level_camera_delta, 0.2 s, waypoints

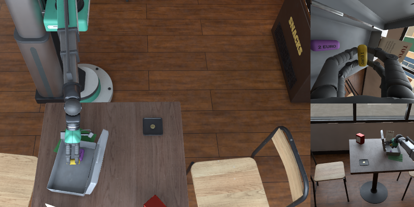R -307 1524 625, -2 72 -69, 13 -69 -72, 17, tips 19 -16 145, 18 17 146, -18 18 146, -18 -16 146. Camera 1612, 3 85 52, 100 -4 0

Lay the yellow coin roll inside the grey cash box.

R489523471517510493485t500523489i500467483m500467483r500532483
